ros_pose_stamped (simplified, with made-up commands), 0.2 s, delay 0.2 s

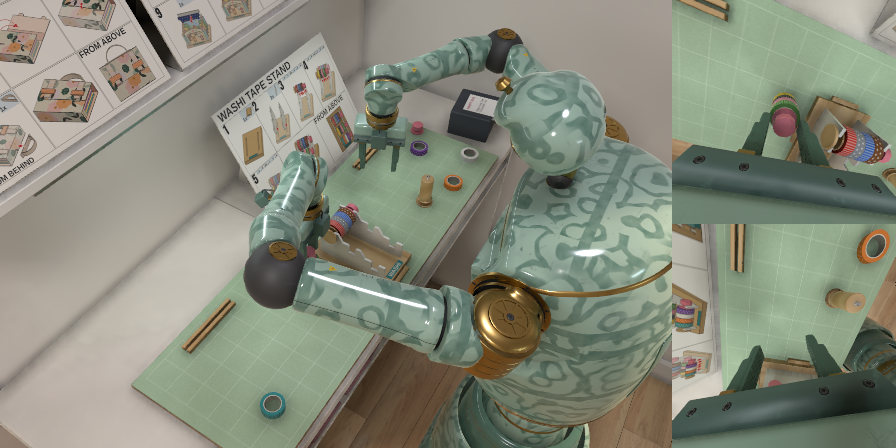R 502 -179 142, -1 0 -100, -92 -39 0, 60. L 505 106 115, -1 0 -100, 11 -99 0, 38. Base. Camera 36 753 1048, 36 -58 -73, -85 -53 0
right_pose: {position: {x: 0.5017, y: -0.1786, z: 0.1422}, orientation: {x: 0.835, y: -0.550, z: -0.002, w: 0.002}}
right_gripper: {position: 0.0596}
left_pose: {position: {x: 0.5048, y: 0.1064, z: 0.1146}, orientation: {x: -0.998, y: -0.056, z: 0.002, w: 0.002}}
left_gripper: {position: 0.0380}
base: {forward: 0.0000, left: 0.0000, turn_left: 0.000}

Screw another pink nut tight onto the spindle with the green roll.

right_pose: {position: {x: 0.5017, y: -0.1784, z: 0.1419}, orientation: {x: 0.835, y: -0.550, z: -0.003, w: 0.002}}
left_pose: {position: {x: 0.5056, y: 0.1063, z: 0.1145}, orientation: {x: -0.874, y: -0.485, z: 0.000, w: 0.003}}
base: {forward: 0.0000, left: 0.0002, turn_left: 0.000}
